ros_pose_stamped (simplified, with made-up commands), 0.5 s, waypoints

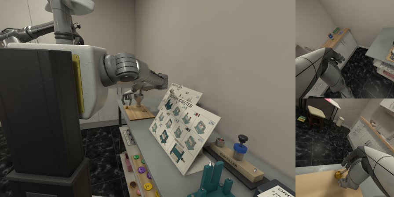R 698 -104 64, 0 0 -100, 25 97 -1, 39, tips 14 23 134, 25 78 135, 7 79 135, -11 43 71. L 592 250 522, 0 0 -100, -100 0 0, 104, tips 9 10 133, 25 -112 135, 7 -113 135, -11 -113 131. Base. Camera -494 -376 491, 96 6 -29, 7 -100 4
right_pose: {position: {x: 0.6983, y: -0.1041, z: 0.0635}, orientation: {x: -0.128, y: -0.992, z: 0.003, w: 0.000}}
right_gripper: {position: 0.0391}
right_thumb: {thumb_x: 0.0140, thumb_y: 0.0228, thumb_z: 0.1343}
right_index: {index_x: 0.0254, index_y: 0.0775, index_z: 0.1354}
right_middle: {middle_x: 0.0066, middle_y: 0.0786, middle_z: 0.1349}
right_ring: {ring_x: -0.0107, ring_y: 0.0432, ring_z: 0.0711}
left_pose: {position: {x: 0.5920, y: 0.2499, z: 0.5218}, orientation: {x: 0.707, y: -0.707, z: -0.001, w: 0.001}}
left_gripper: {position: 0.1037}
left_thumb: {thumb_x: 0.0088, thumb_y: 0.0100, thumb_z: 0.1331}
left_index: {index_x: 0.0249, index_y: -0.1124, index_z: 0.1348}
left_middle: {middle_x: 0.0065, middle_y: -0.1126, middle_z: 0.1353}
left_ring: {ring_x: -0.0113, ring_y: -0.1132, ring_z: 0.1313}
base: {forward: 0.0000, left: 0.0000, turn_left: 0.000}

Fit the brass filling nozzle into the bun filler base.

right_pose: {position: {x: 0.6988, y: -0.1040, z: 0.0309}, orientation: {x: -0.124, y: -0.992, z: -0.002, w: -0.001}}
right_gripper: {position: 0.0320}
right_thumb: {thumb_x: 0.0148, thumb_y: 0.0279, thumb_z: 0.1334}
right_index: {index_x: 0.0256, index_y: 0.0748, index_z: 0.1352}
right_middle: {middle_x: 0.0066, middle_y: 0.0757, middle_z: 0.1351}
right_ring: {ring_x: -0.0106, ring_y: 0.0432, ring_z: 0.0711}
left_pose: {position: {x: 0.5919, y: 0.2500, z: 0.5219}, orientation: {x: 0.707, y: -0.707, z: -0.001, w: 0.000}}
base: {forward: 0.0003, left: -0.0004, turn_left: 0.000}
